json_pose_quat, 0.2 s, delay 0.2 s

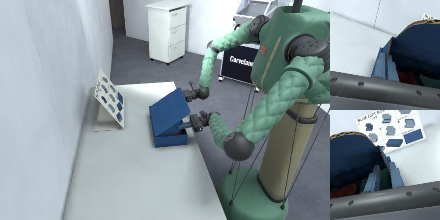R 614 -279 136, 99 -6 -14, -7 -99 -10, 22. L 629 45 132, 99 6 -14, 7 -99 9, 2. Base. Camera 884 1196 1013, -12 -83 -55, -99 14 0
{"right": {"position": [0.614, -0.279, 0.136], "rotation": [0.016, -0.753, 0.061, -0.656], "gripper": 0.022}, "left": {"position": [0.629, 0.045, 0.132], "rotation": [0.012, 0.752, 0.058, 0.657], "gripper": 0.002}, "base": [0.000, 0.000, 0.000]}

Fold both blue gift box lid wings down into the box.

{"right": {"position": [0.585, -0.310, 0.165], "rotation": [0.036, -0.786, 0.007, -0.617]}, "left": {"position": [0.629, 0.046, 0.131], "rotation": [0.012, 0.752, 0.060, 0.656], "gripper": 0.000}}
